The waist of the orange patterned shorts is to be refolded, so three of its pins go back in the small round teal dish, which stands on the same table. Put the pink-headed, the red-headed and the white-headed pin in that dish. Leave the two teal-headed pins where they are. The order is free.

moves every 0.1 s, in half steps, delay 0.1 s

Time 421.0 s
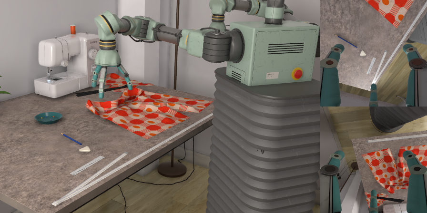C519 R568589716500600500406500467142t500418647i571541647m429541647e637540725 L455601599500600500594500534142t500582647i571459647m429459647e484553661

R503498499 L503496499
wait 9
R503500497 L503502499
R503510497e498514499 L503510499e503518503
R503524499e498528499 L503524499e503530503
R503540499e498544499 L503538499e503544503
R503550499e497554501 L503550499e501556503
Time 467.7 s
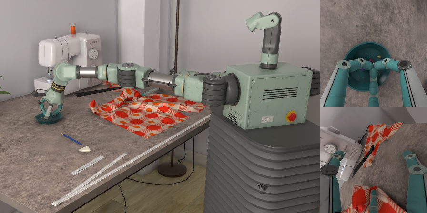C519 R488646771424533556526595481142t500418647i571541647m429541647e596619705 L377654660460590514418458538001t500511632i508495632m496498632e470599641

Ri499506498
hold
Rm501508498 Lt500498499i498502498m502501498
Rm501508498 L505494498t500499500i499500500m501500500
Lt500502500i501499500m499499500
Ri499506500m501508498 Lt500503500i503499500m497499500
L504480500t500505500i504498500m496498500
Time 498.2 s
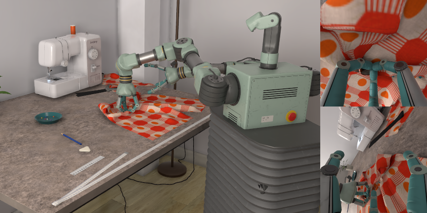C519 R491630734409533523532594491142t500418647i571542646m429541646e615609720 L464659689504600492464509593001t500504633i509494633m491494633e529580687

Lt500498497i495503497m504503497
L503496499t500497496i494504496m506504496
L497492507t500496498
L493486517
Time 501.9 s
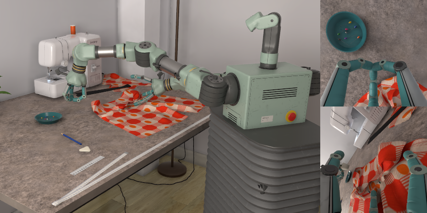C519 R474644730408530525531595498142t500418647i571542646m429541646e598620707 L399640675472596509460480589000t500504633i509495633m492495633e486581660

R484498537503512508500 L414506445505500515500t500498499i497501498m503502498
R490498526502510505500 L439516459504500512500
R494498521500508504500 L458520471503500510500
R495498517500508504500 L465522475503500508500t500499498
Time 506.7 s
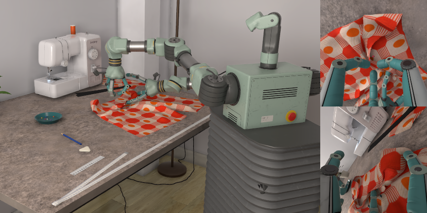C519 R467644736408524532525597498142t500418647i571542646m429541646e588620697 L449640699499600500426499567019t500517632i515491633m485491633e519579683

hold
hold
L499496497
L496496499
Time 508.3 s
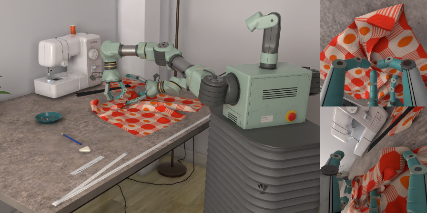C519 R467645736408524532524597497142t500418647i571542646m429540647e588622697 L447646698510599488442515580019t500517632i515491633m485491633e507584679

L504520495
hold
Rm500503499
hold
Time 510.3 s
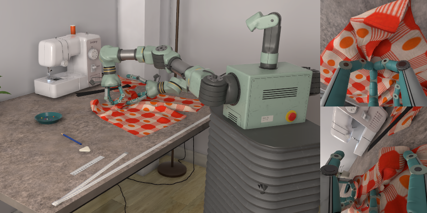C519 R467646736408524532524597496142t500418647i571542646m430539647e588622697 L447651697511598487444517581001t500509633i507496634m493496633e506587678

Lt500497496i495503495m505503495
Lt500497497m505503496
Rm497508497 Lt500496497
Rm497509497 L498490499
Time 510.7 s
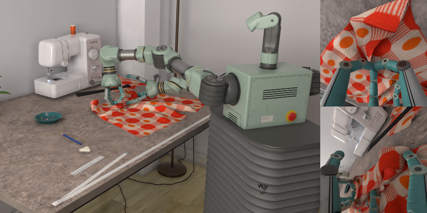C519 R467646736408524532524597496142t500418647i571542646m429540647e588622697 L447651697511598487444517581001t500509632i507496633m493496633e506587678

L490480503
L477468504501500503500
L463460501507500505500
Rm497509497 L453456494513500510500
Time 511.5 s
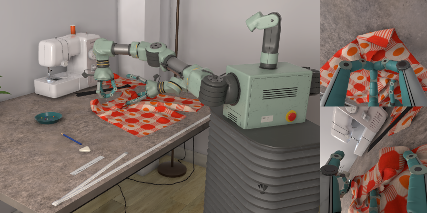C519 R467646736408523532523597496142t500418647i571542646m429540647e588622697 L436642697505600495443507582000t500509633i507496633m493496633e499583673

Li496502497m504502497
hold
Rm497510496
L501494496t500497498
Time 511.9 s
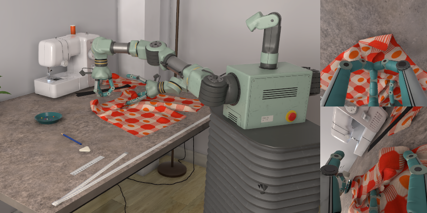C519 R467646736408523532523597496142t500418647i571542646m429540647e588622697 L434641697502600497443504582000t500508632i507496633m493496633e499582672

R509494495 L479474483503500508500
R510488495500502500500e507494509 L453452467505500515500
R513482494m497510496 L428450448508500523500i495502497m505502497
R516480493 L416464439511500526500
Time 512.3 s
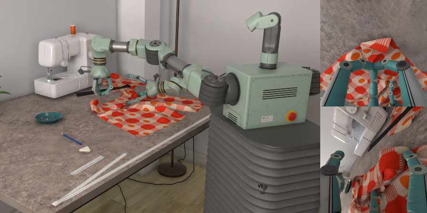C519 R467645736408524532523597496142t500418647i571542646m429543646e589622698 L431638695499600498443501582000t500508632i507496633m493496633e498580671

R519480490m498504498 L408484434511502528500
R523478490m499501499 L402498432511502528500
R528474489m501494502e528514522 L398504430511500528500
R532470489m502492503e531530519 L398508430511500528500m505503496
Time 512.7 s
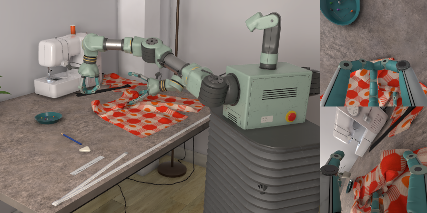C519 R469642735408524533523597495142t500418647i571542646m427550643e593622702 L415634685484599504445488582000t500508632i507496633m493496633e493578667

R536466490498498499500m502493503e532524521 L398508430511500528500
R538464496497500497500 L398508430509500527500t500496497i495503496
R540462496496500494500 L398508430511500528500
R539462498495500491500 L398510430511500528500
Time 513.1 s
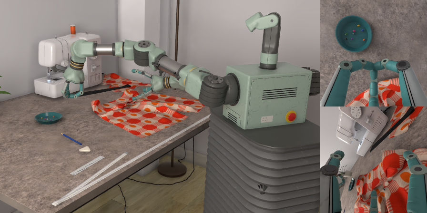C519 R475638734409525532524597495142t500418647i571542646m428542646e599625706 L397636673470595510447475581000t500508632i507496633m493496633e485580659

R539464498495500491500 L409524436509500525500
R539464498495500491500 L422540446507500520500
R539464498495500491500 L453556462505500515500
R540464501495500491500 L483566478
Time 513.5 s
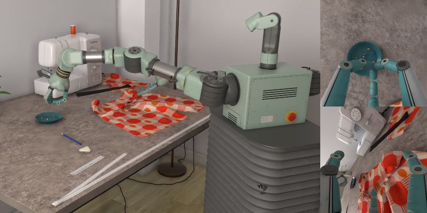C519 R481632734410530532529595492142t500418647i571542646m429542647e604620712 L380640663457589514452464580000t500508632i507496633m493496633e476585649

R539464498495500491500 L508560490t500497498i496502497m504502497
R540466501495502491500 L517546494
R529474498 L517528494
R518484498497500497500
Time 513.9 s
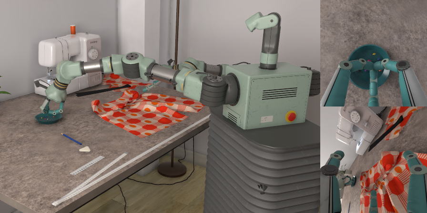C519 R487627734412535531533594489142t500418647i571542646m429541647e610614716 L378650660454587515453461579000t500508632i507496633m493496633e476590649

L506502496
hold
hold
R503498499
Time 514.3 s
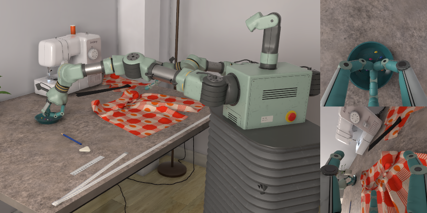C519 R489625734412537530535593488142t500418647i571542646m429541647e611612717 L379653660453587515453461579000t500508632i507496633m493496633e476591651

hold
hold
R500498500
hold
hold
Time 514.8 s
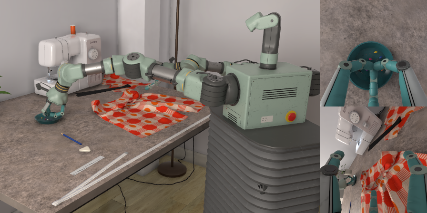C519 R489625734412537530535593488142t500418647i571542646m429541647e611612717 L379653660454587515453461579000t500508632i507496633m493496633e476591651

L504494500
hold
hold
hold
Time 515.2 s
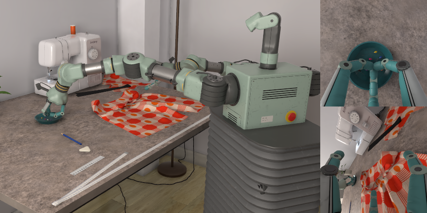C519 R488625734412537530535593488142t500418647i571542646m429541647e611612717 L379652660454587515453461579000t500508632i507496633m493496633e476591651

Lt500499499i498501498m503501498
Lt500499500i499500500m501500500
Lt500501500i501499500m499499500
Lt500503500i503498500m497498500
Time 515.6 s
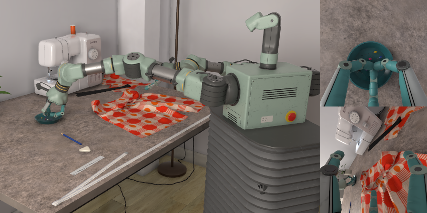C519 R488625734412537530535593488142t500418647i571542646m429541647e611612717 L379652660454587515453461579001t500508632i507496633m493496633e476591651

Lt500509500i508495499m492496499
hold
Li505497500
hold
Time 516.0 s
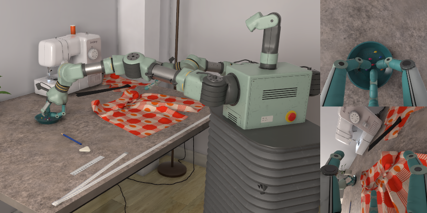C519 R488625734412537530535593488142t500418647i571542646m429541647e611612717 L379652660454587515453461579016t500517632i513492633m486492632e476591651

L508486497i501500500
L512466496
L527442502500502500500
L551424513499502497500
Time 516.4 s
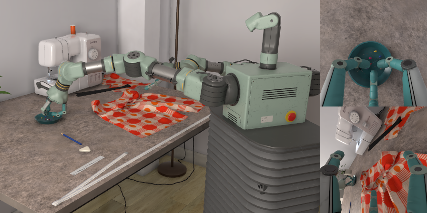C519 R488626734412537530535593488142t500418647i571542646m429541647e611612717 L380650660454587516453461579019t500518632i515491633m485491632e477589651

L574424531496506494500
L594444552492512486500
L604468564489516483500
L611486573488516480500e558474555
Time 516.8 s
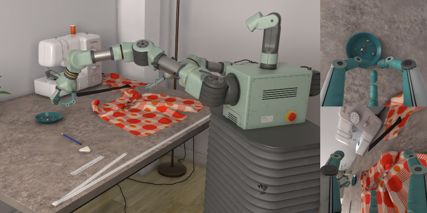C519 R489625734412537531535593488142t500418647i571542646m429541647e611612717 L392639666458589515455465582019t500518632i515491633m485491632e485579659

L613494579488516480500
L615494579488516480500
L617496580488516480500
L617496580488516480500
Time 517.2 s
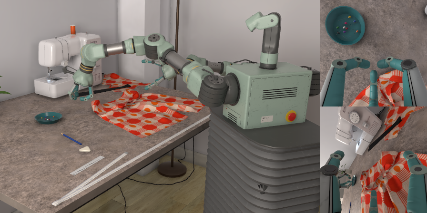C519 R488625734412537530535593488142t500418647i571542646m429541647e610612717 L410639679470594513460475588019t500518632i515491633m485491632e497574668

L614496581488516480500
L614496581490516481500
L614496581490516481500
L617496580490516481500
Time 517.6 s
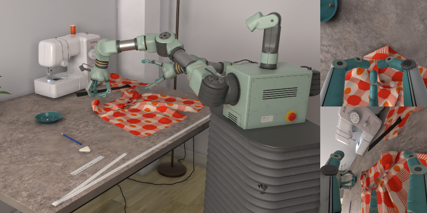C519 R488626734412537530535593488142t500418647i571542646m429541647e610612717 L430639693481598509466485593019t500518632i515491633m485491632e509572676

L615494579488518480500
L614496581489518479500
L611504578488516480500
L601516572491514484500
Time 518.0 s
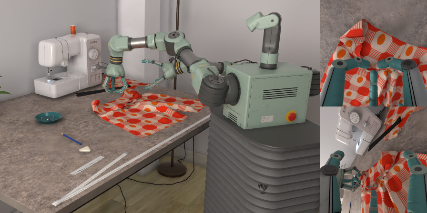C519 R489625734412537530535593488142t500418647i571542646m429541647e610612717 L449638707493600504475495597019t500518632i515491633m485491632e519572681

L581522555492510486500
L552516533
hold
hold
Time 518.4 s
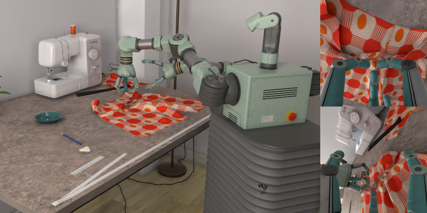C519 R489626734412537530535593488142t500418647i571542646m429541647e610612717 L461642716500600500480500598019t500518632i515491633m485491632e524575684

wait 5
L501498498
hold
hold
hold
L493534491502496501500t500503500i503498500m497498500
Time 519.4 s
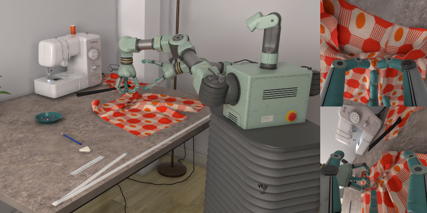C519 R488625734412537530535593488142t500418647i571542646m429541647e610612717 L461642716501600500480500598019t500518632i515491633m485491632e524576684

L486568486501490503500t500505500i505497500m496497500
L486584486
L493568491
L500540496
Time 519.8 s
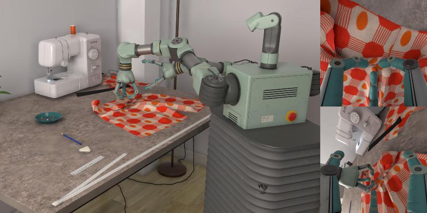C519 R489626734412537531535593488142t500418647i571542646m429541647e610612717 L459651714500600500476500597027t500522632i519489633m482489632e524581685

hold
hold
hold
hold
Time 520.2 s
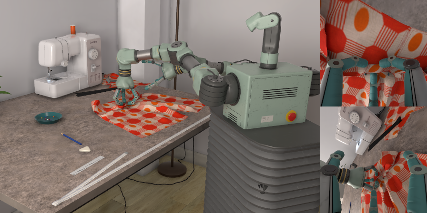C519 R489625734412537530535593488142t500418647i571542646m429541647e610612717 L459656714499600500476500597029t500522632i520488633m481489632e524584686

L503498497501498498500t500494500i496503500m504502500
L505498498
Li496503500m504503500
L505496498t500496500i495503500m504503500
Li495502500m504503500
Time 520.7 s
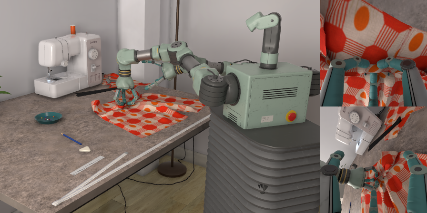C519 R488625734412537530535593488142t500418647i571542646m429541647e610612717 L459657714500600500475500597020t500517632i516491633m484491632e523584686

Lt500497500i495502500m504502500
Lt500496500i495503500m504502500
L502496501t500496500i495503500m504502500
L497492514499508502500t500496500i495503500m504502500
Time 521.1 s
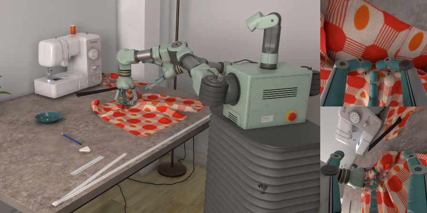C519 R488625734412537530535593488142t500418647i571542646m429541647e610612717 L460657714500600500475500597010t500513632i511494633m489493632e524584686

L493488529501516503500t500496500i495503499m504502500
L488488541503524503500t500495500i495503499m504503500
L487492544503526503500t500495500i495503499m505503499
L488500547503526503500t500495500i494503499m502501499
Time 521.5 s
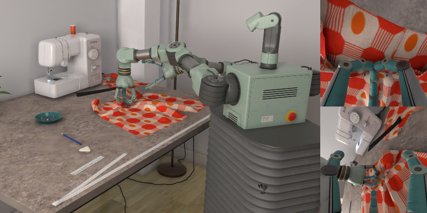C519 R488625734412537530535593488142t500418647i571542646m429541647e610612717 L458656718499600501482499598002t500509633i507497634m491495634e521585685

L487504544503524503500t500494499i493503498
L493504529t500496497i494502496m506503496
L497502514502508501500t500492494i489506491m512507492
Lt500489491i485509486m517510487
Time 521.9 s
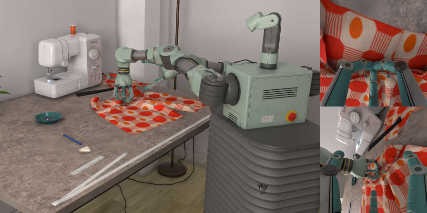C519 R488626734412537530535593488142t500418647i571542646m429541647e610612717 L456656725498600502496498600000t500506635i506497636m490494635e515589683

L503498499502502501500t500488491i484509486m518510486
hold
hold
hold
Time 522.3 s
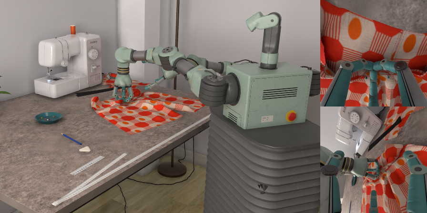C519 R488625734412537530535593488142t500418647i571542646m429541647e610612717 L455657726498600503497497600000t500506634i505497635m491494635e514589683

hold
L506496491498488499500
L508496484497476497500
L511496478495468496500
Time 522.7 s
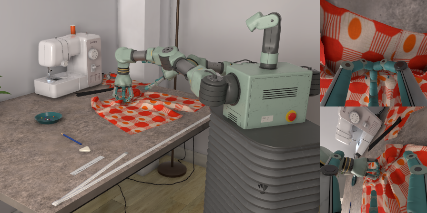C519 R488625734412537530535593488142t500418647i571542646m429541647e610612717 L455657726498600503496497600000t500506634i505497635m491494635e514589683

L509496478495466496500
L508496484496476499500
hold
L504496495500496500500
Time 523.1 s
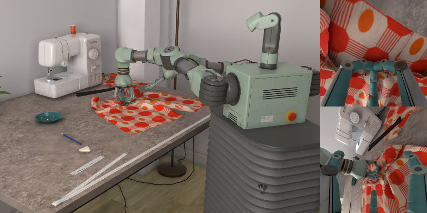C519 R488625734412537530535593488142t500418647i571542646m429541647e610612717 L456657723500600500478500598000t500506634i505497635m491495635e515589684

hold
hold
R524492499 Lt500491492i487507488m515509488
R546486499 L501496498t500501496i498501493m505503493
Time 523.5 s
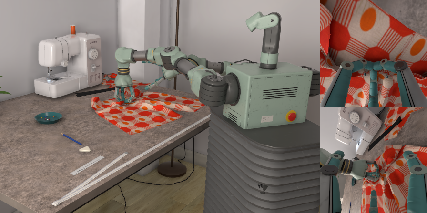C519 R488625734412537530535593488142t500418647i571542646m429541647e610612717 L457657723500600500476500597000t500506634i505497635m491495635e516589684

R564482501 Lt500512499i510494497m494496497
R566480500 L501494498t500516501i514491499m490494499
R567482498e561490526 L501476498t500515502i514491501m488493501
R567482498 L501452496t500507500i508495501m493496501
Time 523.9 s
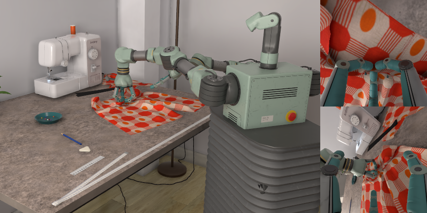C519 R497623735412537531535593488142t500418647i571542646m429541647e618612721 L456656723500600500476500597014t500516633i512493631m487492631e515589684

R567482498 L499418491
R569482499 L497394480
R568482501 L495388453
R565482499 L494396422e515418482
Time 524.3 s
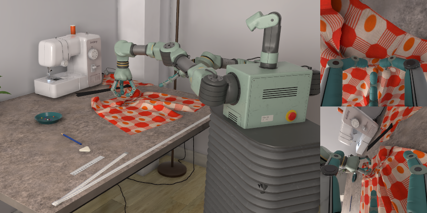C519 R508621735412537531535593488142t500418647i571542646m429541647e628610725 L456646722500600500477500597030t500523633i520488633m480489632e515583683

R546486499 L494410399
L494420388
L492424383
R503498499 L492432388
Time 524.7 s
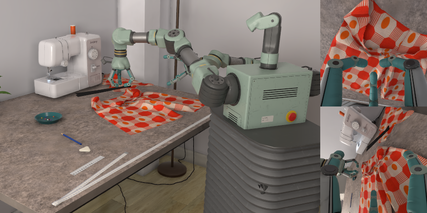C519 R516619735412537531535593488142t500418647i571542646m429541647e636609727 L454630708500600501476499597030t500523633i520488633m480489632e519568680

L495450419
L500472455
hold
hold
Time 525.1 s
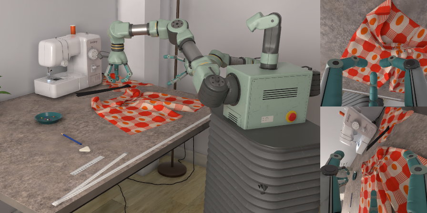C519 R516619735412537531535593488142t500418647i571542646m429541647e636609727 L453621693500600501477499597030t500523633i520488633m480489632e521558675

hold
hold
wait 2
R503494497
L503498499
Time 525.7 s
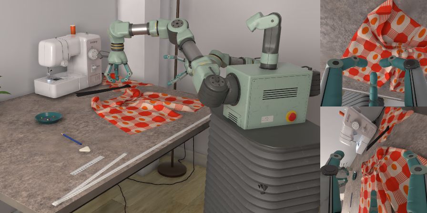C519 R516619735412537530535593488142t500418647i571542646m429541647e636609727 L453621693500600500476500597030t500523633i520488633m480489632e521558675

hold
hold
hold
hold
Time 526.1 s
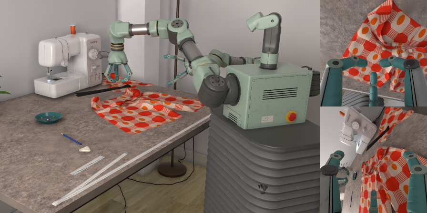C519 R516619735412537530535593488142t500418647i571542646m429541647e636609727 L453621693500600500476500597030t500523633i520488633m480489632e521558675

hold
hold
hold
hold
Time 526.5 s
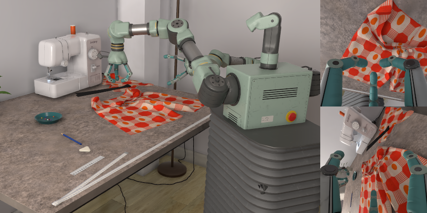C519 R516619735412537530535593488142t500418647i571542646m429541647e636609727 L453621693500600500476500597030t500523633i520488633m480489632e521558675

done
